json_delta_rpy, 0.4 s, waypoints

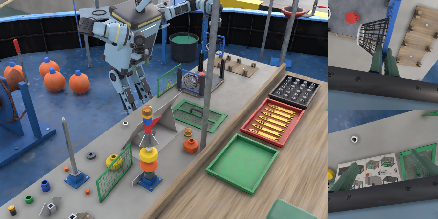R 339 -334 349, 0 0 -100, 0 100 0, 110. L 454 423 361, 1 0 -100, 0 100 0, 7. Base. Camera 1522 -1696 1300, -48 66 -58, 81 59 0

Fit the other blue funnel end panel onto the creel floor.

{"right": {"position": {"x": -0.1, "y": 0.2, "z": 0.1}}, "left": {"position": {"x": -1.1, "y": 3.3, "z": -22.9}, "rotation": {"roll": -0.5, "pitch": -1.3, "yaw": -0.2}, "grip": 0.00}}
